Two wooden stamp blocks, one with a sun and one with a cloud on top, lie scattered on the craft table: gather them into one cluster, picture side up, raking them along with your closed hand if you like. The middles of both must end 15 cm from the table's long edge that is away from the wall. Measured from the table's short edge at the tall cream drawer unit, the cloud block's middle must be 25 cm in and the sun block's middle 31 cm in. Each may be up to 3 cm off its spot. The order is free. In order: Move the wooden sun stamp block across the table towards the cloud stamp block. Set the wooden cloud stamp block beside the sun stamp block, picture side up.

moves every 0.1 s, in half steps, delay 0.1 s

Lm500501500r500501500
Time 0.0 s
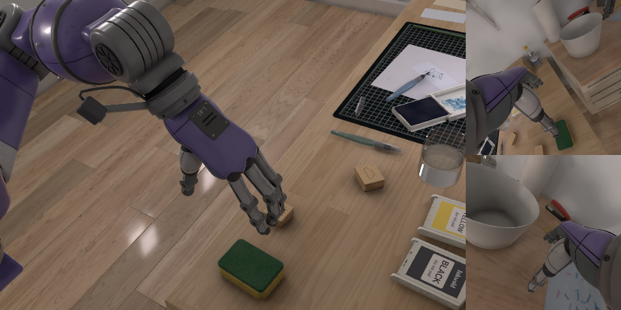C543 R472635254500600500583500444096t515488623i521606624m504606625r487607622e408591205 L484617355500600500417500556096t515512623i521394624m504394625r487393622e410589415

L503506508t500494501i500506501m500506500r500506500
L506516517t500489501i500511501m500512500r500512500
L512532537500502500500t500489501i500512501m500512500r500512500
L521548558t500487500i500512500m500512500r500512500
L526562573500504500500t500491500i500507500r500506500
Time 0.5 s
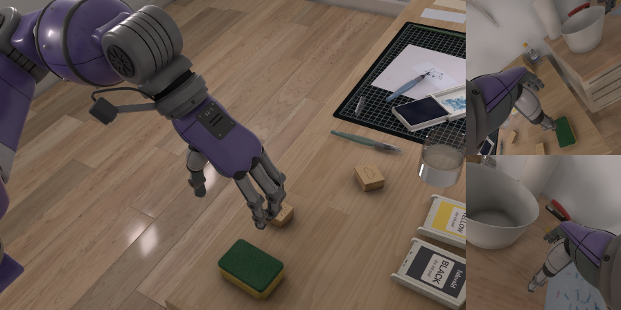C543 R472635253500600500583500444096t515488623i521606624m504606625r487607622e408591205 L486622360500600500418500557080t515501624i521406626m504406625r488405622e408591416

L527568577500504500500t500490500i500505500m500503500r500506500
L527572579500504500500t500498500i500501500m500502500r500502500
L527572579502506500500t500498500i500501500m500501500r500505500
L527574579502506500500t500485499i500508500m500505500
L527576577t500498500i500502500m500503500r500502500e508532503
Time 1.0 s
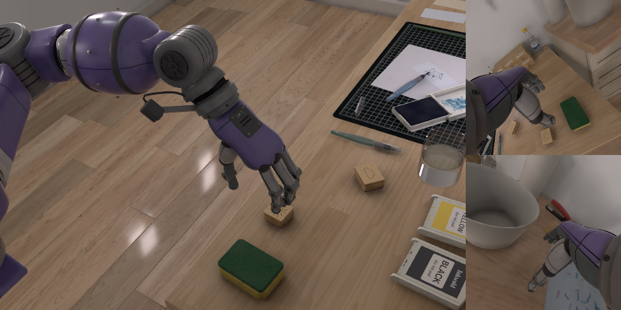C543 R472635253500600500583500444096t515488623i521606624m504606625r487607622e408591205 L493640381500600500420500560065t515492624i521412626m504412625r488413622e405597417

L524578574500504500500t500493500i500504500m500503500r500501500e512536503
L524580568500506500500t500507500i500499500e516536502
L521578560m500501500
L518576548502502498500
L509560529502502498500
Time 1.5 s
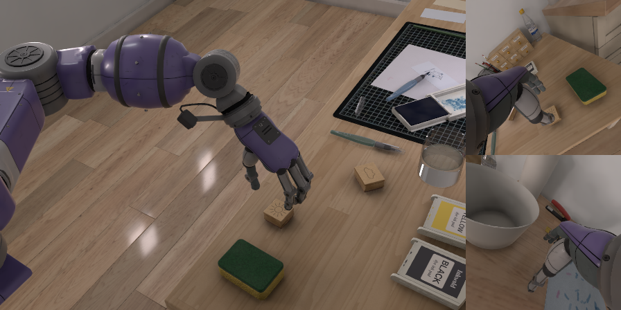C543 R472635254500600500583500444096t515488623i521606624m504606625r487607622e408591205 L499661399500600499422500563059t515489624i521416626m504415625r488415622e409606417

L504544514
L500522504
L500508500
hold
hold
L500500500
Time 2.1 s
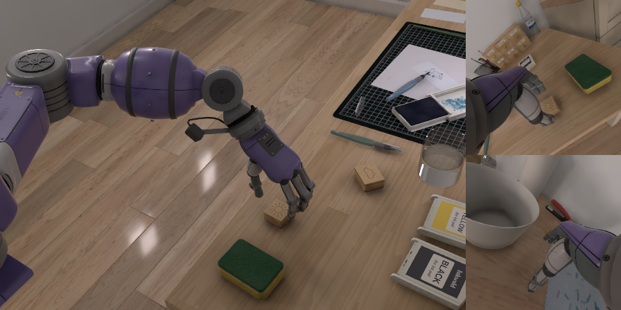C543 R472635253500600500583500444096t515488623i521606624m504606625r487607622e408591205 L500669402500600500423500564060t515491624i521416626m504415625r488415622e411609417

L500510500
L500522500500500502500
L502532500
L502536500t500497500i500502500m500503500r500503500
L500530498t500491500i500508500m500508500r500508500
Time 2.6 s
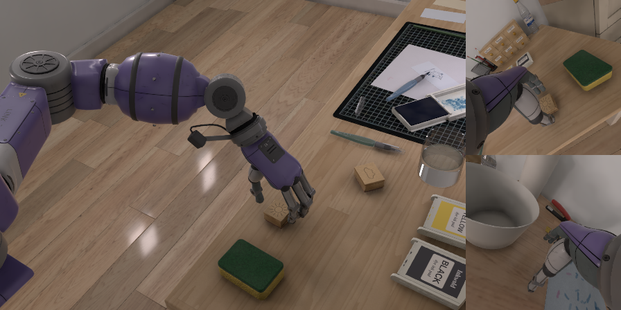C543 R472635253500600500583500444096t515488623i521606624m504606625r487607622e408591205 L500674402499600500423500564060t515491624i521416626m504415625r488415622e412610417

L500518498t500487500i500512500m500512500r500512500
L500508500t500488500i500512500m500512500r500512500
Lt500491500i500506500m500505500r500505500
Lt500503500i500501500m500502500r500505500
Lt500496499i500504499m500501499r500501500
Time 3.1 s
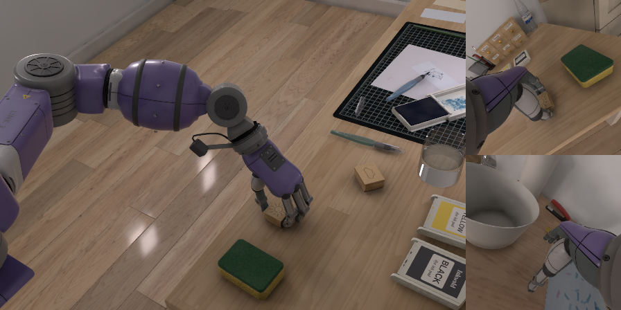C543 R472635253500600500583500444096t515488623i521606624m504606625r487607622e408591205 L500677401500600500423500564037t515479625i521427626m504427626r488427622e413611417

Lt501489498i500508498m500504499r500502500
Lt501482496i500510497m500505498r500502499
L500498500i500509498
L500488500t501483496i499510498m500505499
L504474500500498500500m500505499
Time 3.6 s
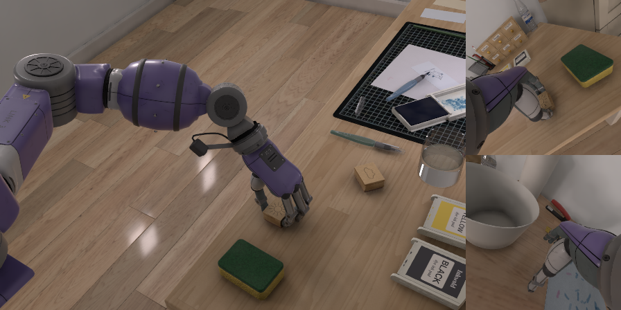C543 R472635253500600500583500444096t515488623i521606624m504606625r487607622e408591205 L500677402500600500423500564035t516479624i521429625m504428625r487429621e413611417

L523462503500488500500
L547458509502478500500i500511498
L568472512502472500500
L582488515500468500500
L582506515500468498500
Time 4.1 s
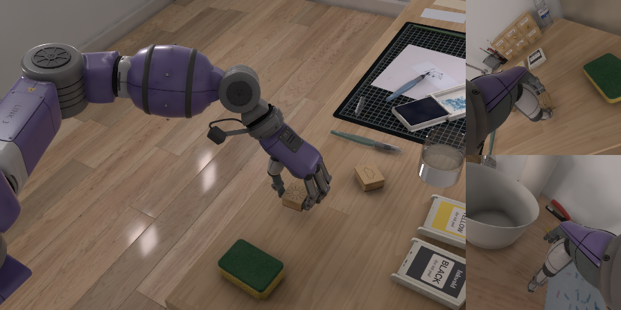C543 R472635253500600500583500444096t515488623i521606624m504606625r487607622e408591205 L511669404499600500414499550035t516479624i521429625m504429625r487429621e418607417

L576518513500470498500
L551532508502478498500
L527538505502488500500
L508534503t499484497
L502522502500498498500e504512500
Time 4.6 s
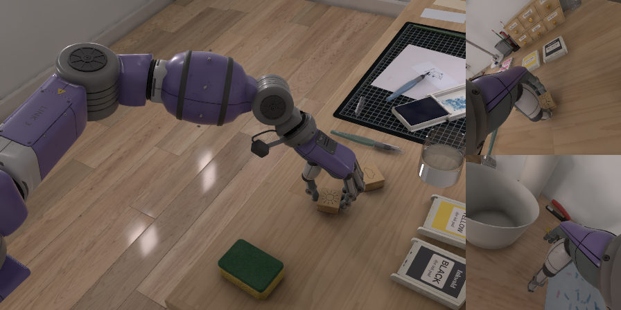C543 R472635253500600500583500444096t515488623i521606624m504606625r487607622e408591205 L525675406499600500405499533035t516479624i521429625m504428625r487430621e432607414

hold
hold
hold
Lt502487497i500508498m500504499
Lt501496500i500503500m500501500
L500498500t500501500i500499500m500499500r500499500
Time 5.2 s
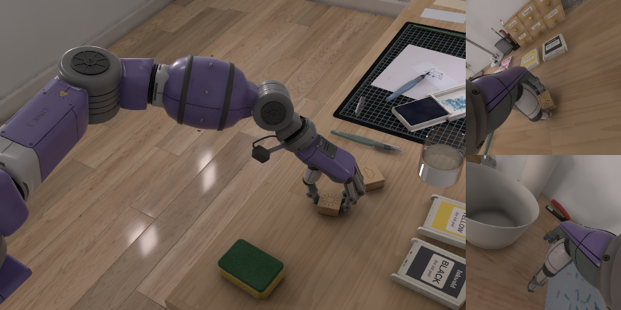C543 R472635253500600500583500444096t515488623i521606624m504606625r487607622e408591205 L525677406500600500405500532035t514479624i521429625m504428625r487431621e432608413

L500494500t500501500i500499500r500498500
L500484500t500502500i500498500m500498500r500497500
L502470502500498500500t500502500i500498500m500497500r500497500
L509458507500488500500t500505500i500494500m500494500r500493500
L522452514500476500500t500501500i500497500m500498500r500496500
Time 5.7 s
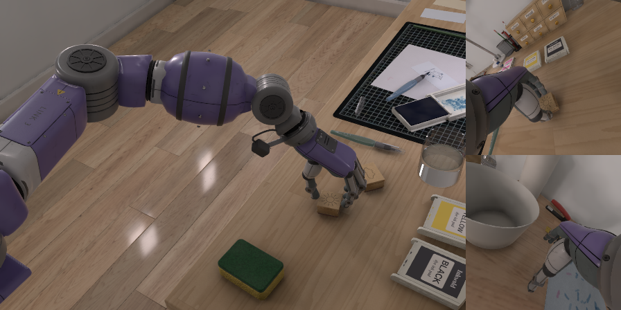C543 R472635253500600500583500444096t515488623i521606624m504606625r487607622e408591205 L525673407500600500405500531041t514482624i521426626m504425625r487427621e431607414

L535466522500466502500t501506500i500493500m500494500r500492500
L544486529500464500500t501507500i500493500m500493500r500492501
L546500533500462500500
L546504531500462500500r500496500
L548506531502462500500
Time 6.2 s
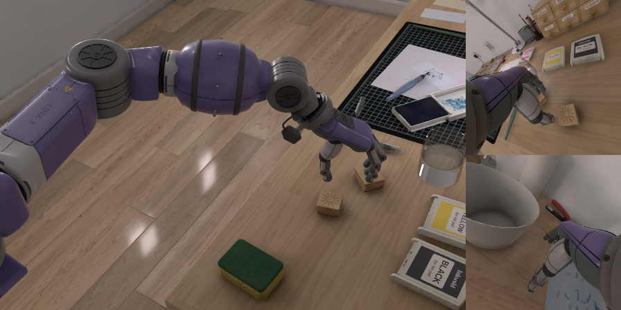C543 R472635254500600500583500444096t515488623i521606624m504606625r487607622e408591205 L535667413499600500400499500059t515490624i521417626m504416625r487416622e437604412

L546508531502466500500
L537506526502476500500
L526504519502484498500
L513502511
L504502504500496500500
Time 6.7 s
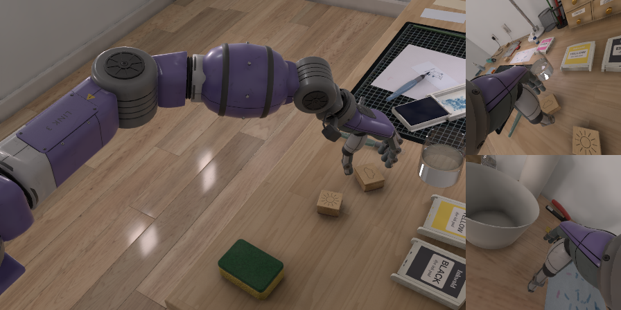C543 R472635254500600500583500444096t515488623i521606624m504606625r487607622e408591205 L544669420500600500403500477060t515491624i521416626m504416625r487415621e448606406

hold
hold
L500510500
L502522500500502498500
L502534500
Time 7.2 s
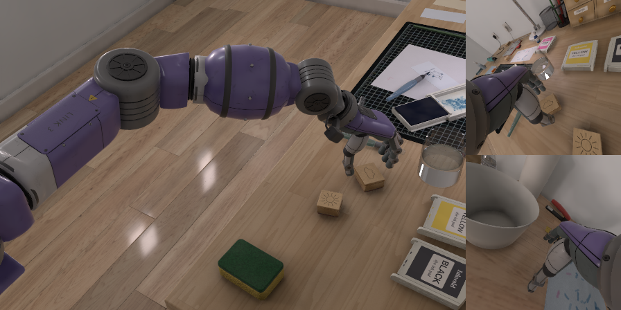C543 R472635253500600500583500444096t515488623i521606624m504606625r487607622e408591205 L545670420500600500403500476060t515491624i521416626m504416625r487415621e449606406

L500536500t500496500i500502500m500503500r500503500
L500530500t500491500i500508500m500509500r500509500
L500518500t500487500i500512500m500512500r500512500
L500508500t500488500i500512500m500512500r500512500
Lt500491500i500506500m500505500r500505500
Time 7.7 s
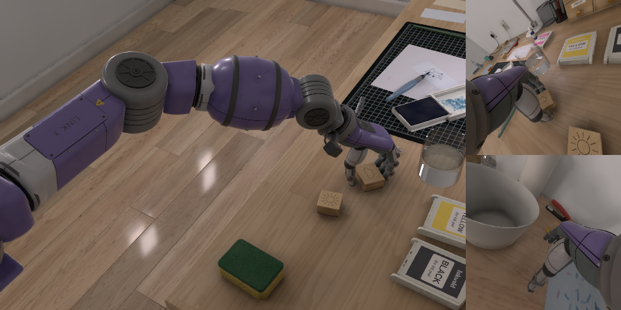C543 R472635253500600500583500444096t515488623i521606624m504606625r487607622e408591205 L545677420500600500403500477041t515482625i521425626m504425626r487425621e451607405

Lt500502500i500502500m500502500r500505500
Lt501495499i500504499m500501499r500501500
Lt501488497i500508498m500504498
Lt501481495i499510497m500505498r500501500
L500498500t501483496i499509498
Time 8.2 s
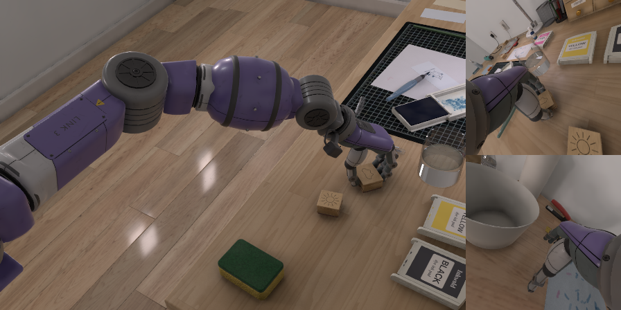C543 R472635253500600500583500444096t515488623i521606624m504606625r487607622e408591205 L545677420500600500403500477036t515479624i521429625m504428625r487429622e451607405

L500486500t501483496i499511498m500506499r500502499
L500470498500502500500r501503499
L489452491500512500500t500483497
L475442479500522500500r500501500
L462456466500532500500e451494528
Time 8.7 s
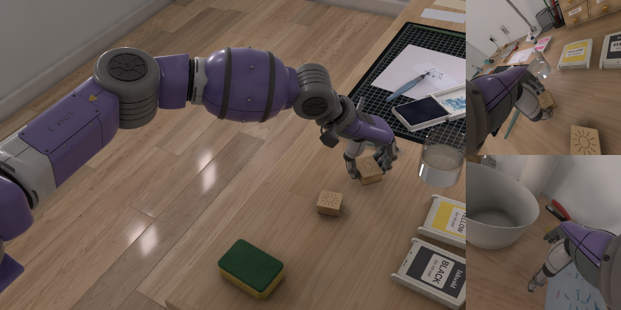C543 R472636253500600500583500444096t515488623i521606624m504606625r487607622e408591205 L543670419500600500402500482035t516479624i521429626m503429625r488429621e448606406

L455476457500536500500
L450490453500540500500
L451496455500540502500
L451500455500542502500
L450502453498542502500
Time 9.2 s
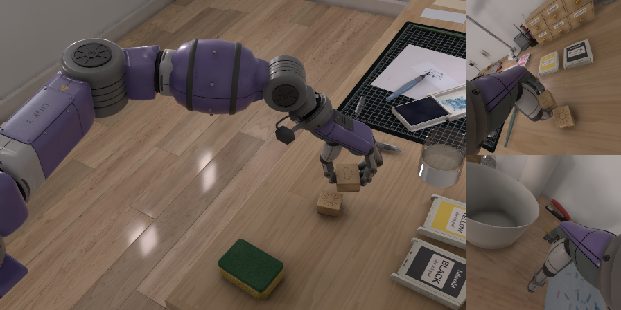C543 R472635253500600500583500444096t515488623i521606624m504606625r487607622e408591205 L532665408501600501401500516035t515479625i521429626m503429625r487429621e436604412

L448504454498540500500
L448508454498540500500
L450520453498538502500t499483496m501505499r500502500e471514507
L455532457500534502500e481520506
L471544473500522500500e492518503
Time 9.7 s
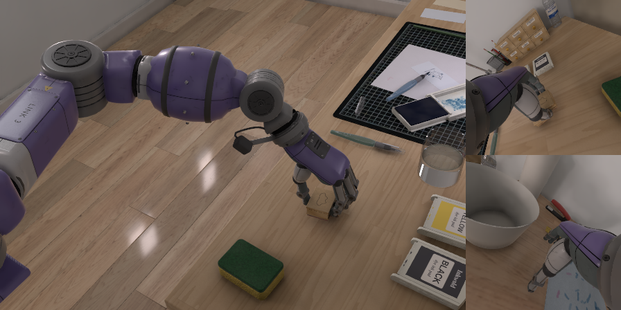C543 R472636253500600500583500444096t515488623i521606624m504606625r487607622e408591205 L518668395500600501413500550035t515479624i521429626m504429625r487429622e427605415

L489548489498510500500e504510500
L498544500
L502526500
L500512500
hold
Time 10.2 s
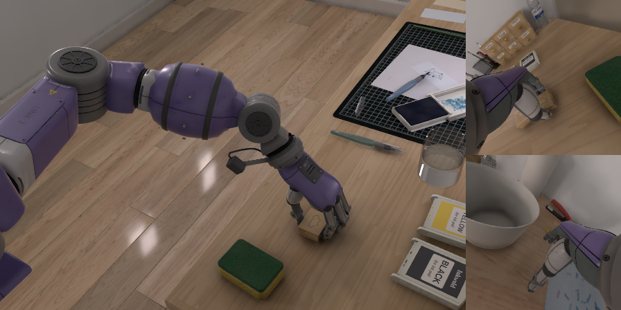C543 R472636253500600500583500444096t515488623i521606624m504606625r487607622e408590205 L516677393500600500417500556035t514479624i521429626m504429626r487429622e427608415

hold
Lt500487497i500508498m500504498
Lt500495500i500503500m500501500r500501500
L500498500t500501500i500499500m500499500r500499500
L500496500t500501500i500498500m500498500r500498500
L500486500t500501500i500498500m500498500r500497500
L500472500t500502500i500498500m500497500r500497500
L498446500t500505500i500494500m500494500r500494500
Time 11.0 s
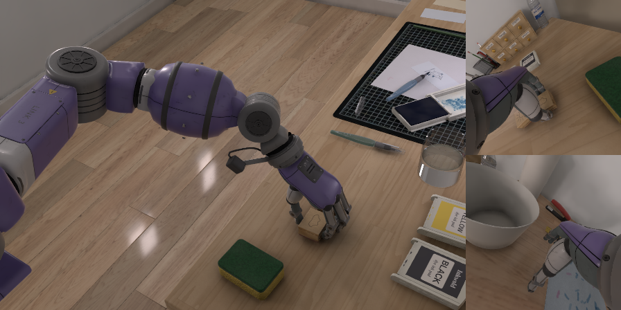C543 R472635253500600500583500444096t515488623i521606624m504606625r487607622e408590205 L516676393500600500417500556039t514481625i521427626m504427625r487427622e427608415

L496426498t500508500i500491500m500491500r500491500
L483418494t501506500
L468418487t501500500i500499500m500499500r500499500
L452426483t501503500i500497500m500497500r500497500e451488508
L441436479t500508500i500492500m500492500r500492500e444490506
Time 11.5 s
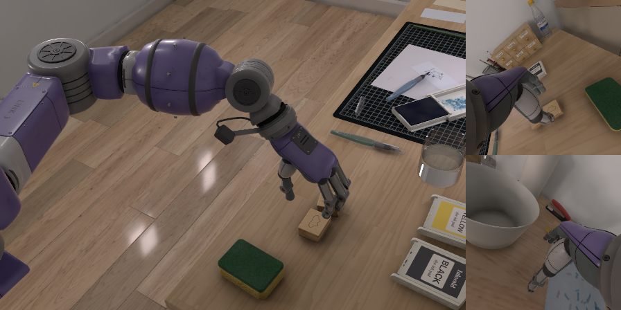C543 R472635253500600500583500444096t515488623i521606624m504606625r487607622e408590205 L512658392501600500417500556055t515488625i521419626m504418626r487418622e421604416

L439450479t500511500i500489500m500489500r500489500e442494507
L445460480
L460472486
L475486491
L487492495
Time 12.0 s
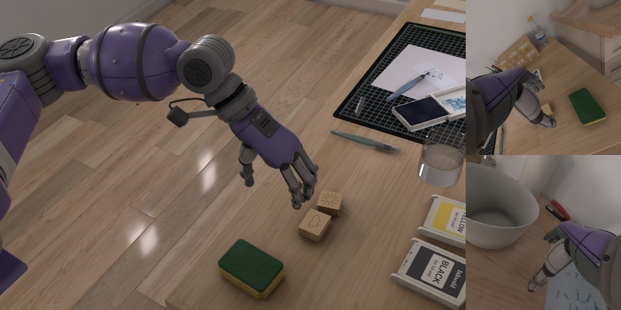C543 R472635254500600500583500444096t515488623i521606624m504606625r487607622e408590205 L499645387501600500417500556074t515498625i521409626m504408626r487408622e408602418

hold
hold
hold
hold
hold
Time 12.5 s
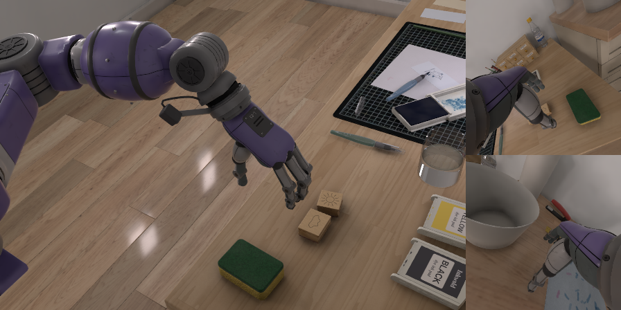C543 R472635253500600500583500444096t515488623i521606624m504606625r487607622e408590205 L497644386500600500417500556075t515499625i521408626m504408626r487408622e406602418

hold
hold
hold
hold
hold
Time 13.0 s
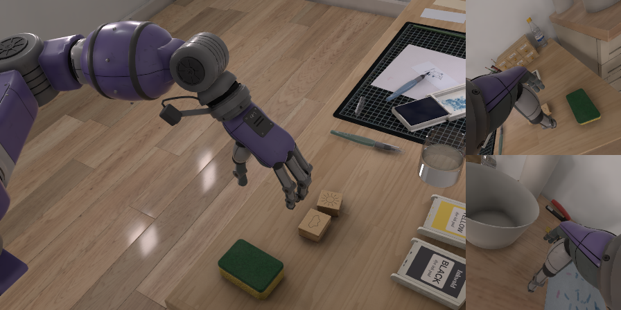C543 R472635253500600500583500444096t515488623i521606624m504606625r487607622e408590205 L497644386500600500417500556075t515499625i521408626m504408626r487408622e406602418

done
